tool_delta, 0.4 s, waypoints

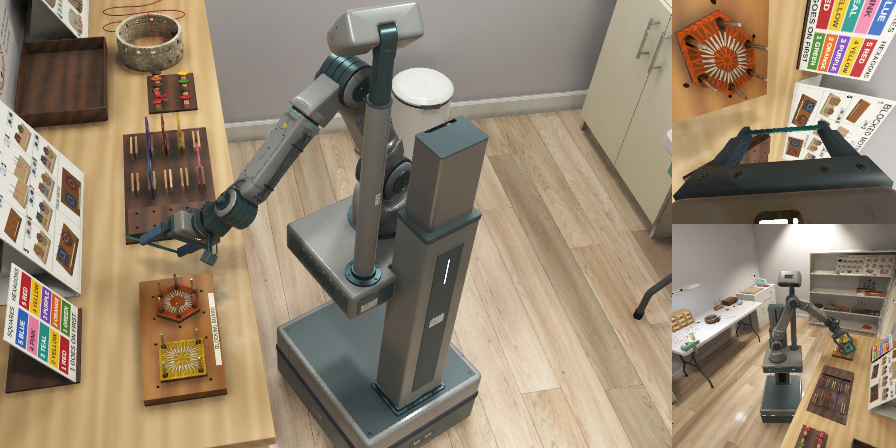R -329 1310 1203, -75 65 11, -64 -69 -32, 95. Base. Camera 1458, 3 71 70, 100 -4 0

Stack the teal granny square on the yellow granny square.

R598504458482500433490 B500500500
